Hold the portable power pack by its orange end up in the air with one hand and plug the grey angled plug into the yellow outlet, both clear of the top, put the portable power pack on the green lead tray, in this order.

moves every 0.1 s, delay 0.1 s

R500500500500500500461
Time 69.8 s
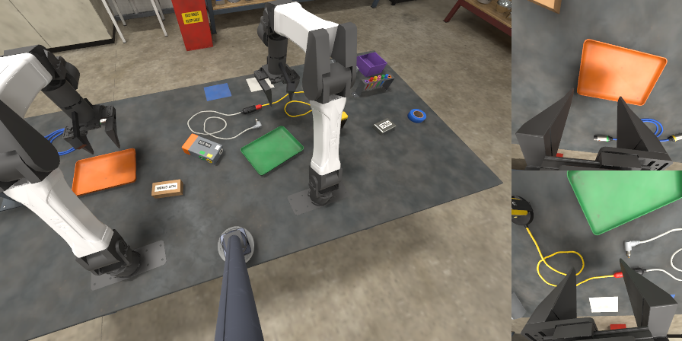C561 R521633391500600498406500466075 L382634340501600499406500466075

R499501499500497500500 L504501502500498502500
R497502498500491501500 L510502504500495504500
R493505496500482502500 L521505508501490509500
R488507494501472504500 L534507514503485514500
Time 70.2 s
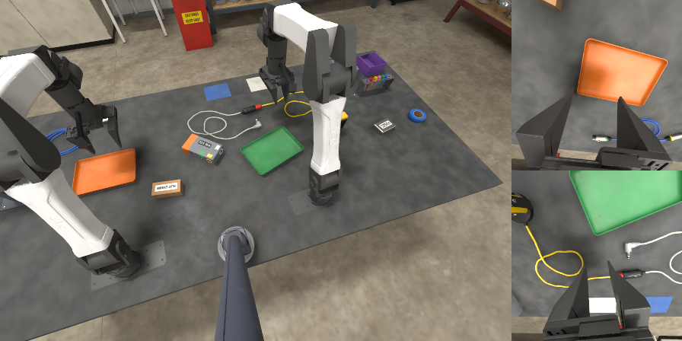C561 R521633390500600497408499460036 L384635341498600499407497462075

R484508493502464505500 L544508519507480518500
R482509494503459505500 L548508522511477519500
R480511494503456505500 L550506522515476519500
R479512494503455505500 L552505522519476518500
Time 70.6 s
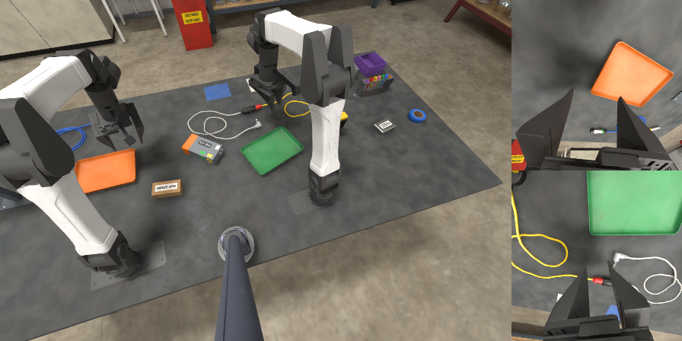C561 R515637388496600498433496426036 L399638348477597504421484441075

R479512493503456505500 L554502521523477515500
R478511493503455505500 L555500520527477512500
R476511492503455505500 L557497518530478509500
R475511492504456505500 L557495515533480506500
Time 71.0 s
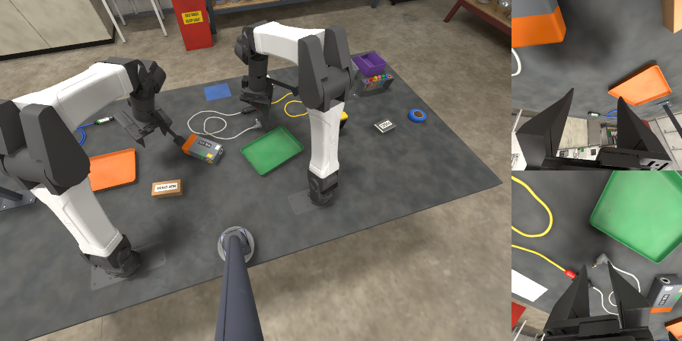C561 R508641386491600498481496402036 L417639356457588520444492418075

R476514491504460505500 L553497512532483504500
R479519491503465504500 L547502509529486501500
R484521493502474503500 L535508506522490500500
R490520495501484502500 L522511503514494499500
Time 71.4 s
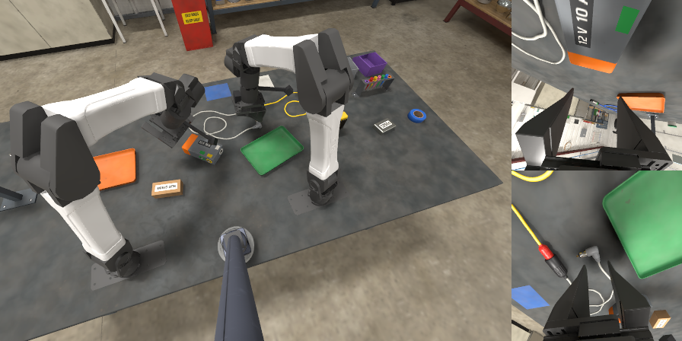C561 R500647383487599496526500404036 L435640360447575540461520410075

R494514497500492501500 L511511501
hold
hold
L499504500500500501500
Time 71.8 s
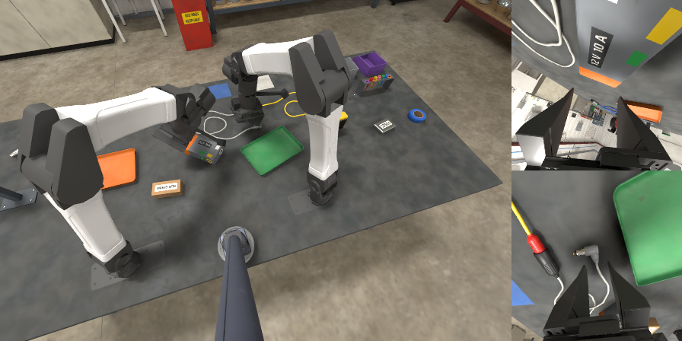C561 R498651383486599496536501407036 L439642360447572544465529411075

hold
hold
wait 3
R499506498 L501505500500501500500
R499508498 L502508500499502500500
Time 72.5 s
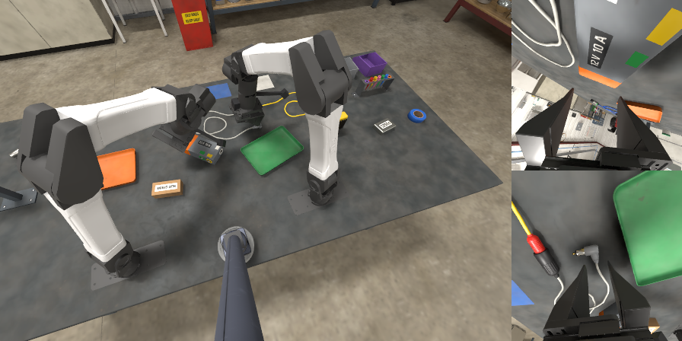C561 R498651383486599496536501407036 L439642360447572544465529411075

R498510499 L503512500
R497509499500499501500 L503513501
R497509500 L502512505500500499500
R499510499 L504511507
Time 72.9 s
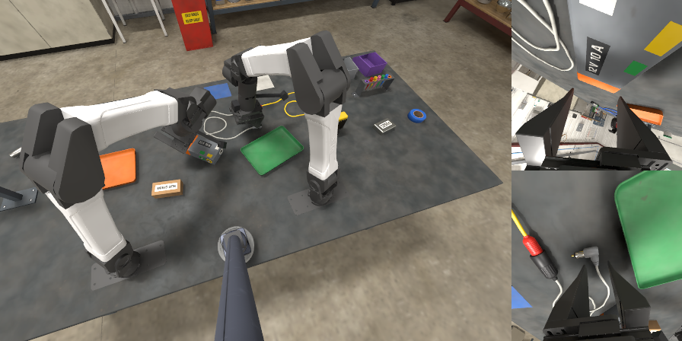C561 R498653383486599496536501407036 L439645361447572545464529411075

R499511499 L503513506496500501500
R499511499 L501516503492500504500
R498511499 L499518501489500505500
R499511498 L498518500488500505500
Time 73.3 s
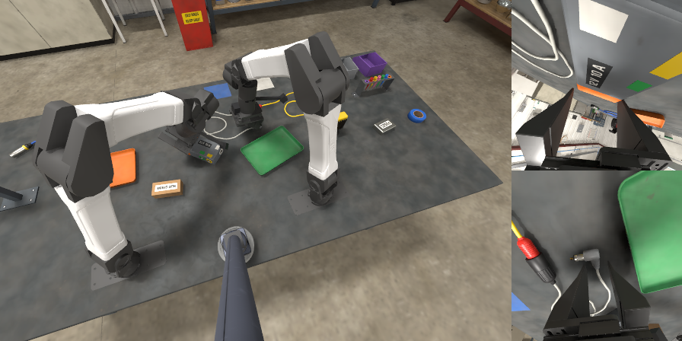C561 R498656383486599496536502407036 L440649362446573542464525410075

R499510499 L498515500489500505500
R499509499 L499512499491500504500
L500508499494500502500
hold
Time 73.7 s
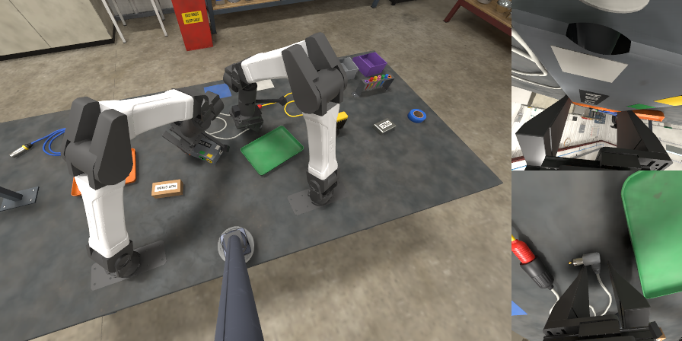C561 R498659383486599496536502407036 L440655362442575533462511408075

hold
hold
R500504498499500500464 L499501500499500500460
L499501500499500500460
